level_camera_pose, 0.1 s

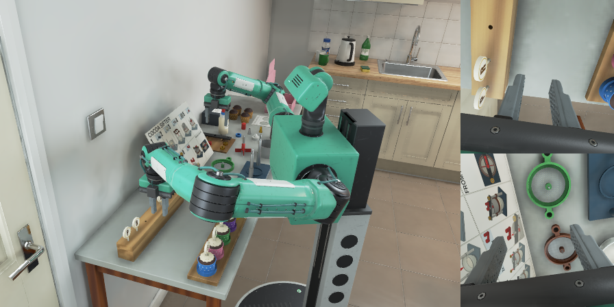R -33 688 1616, -1 100 0, 96 1 -29, 77. L -202 770 1044, 1 100 -1, 95 -1 -32, 30. Camera 930, 2 47 89, 100 -4 0
R492672654499600500596501471077 L449693511501600499595499468030

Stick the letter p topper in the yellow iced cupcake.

L438694506500600499595500467030
